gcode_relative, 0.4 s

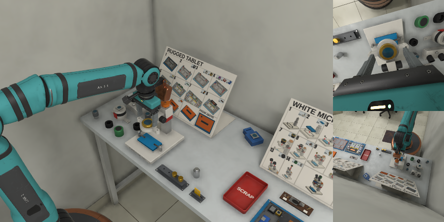R 545 35 162, 0 7 -100, -10 99 7, 78. Base. Camera 28 -745 934, 49 61 -62, 77 -64 -3

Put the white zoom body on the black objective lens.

G91 G1 X1.4 Y50.0 Z13.4 A-1.3 B-0.1 C0.0 S78.0
